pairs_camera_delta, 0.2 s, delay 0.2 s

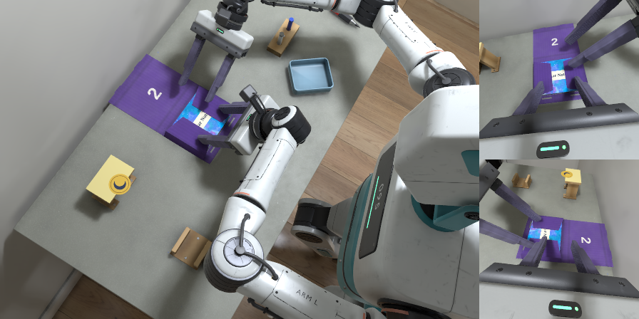R -99 -165 1204, -43 79 43, -84 -53 13, 63. L -58 -82 1201, -61 -7 79, 52 -79 33, 80. Base. Camera 1940, 9 -33 -94

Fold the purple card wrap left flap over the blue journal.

R: position x=-47 y=-19 z=+7 rotation rx=-1.0 ry=+1.5 rz=+1.7 grip=+65 | L: position x=+26 y=+20 z=+5 rotation rx=-0.6 ry=+1.1 rz=-0.2 grip=+1 | base forward=+0 left=+0 turn_left=+0.0
